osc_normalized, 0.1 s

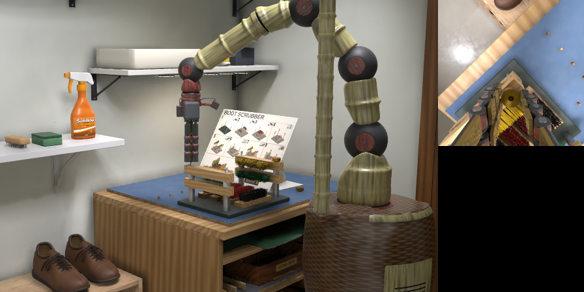R 398 428 188, 1 0 -100, 95 -30 1, 28. Base. Camera -1406 1107 541, 91 -39 -17, -40 -92 1

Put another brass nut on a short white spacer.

[-0.004, 0.001, -0.023, 0.000, 0.000, 0.000, 0.71, 0.000, 0.000, 0.000]
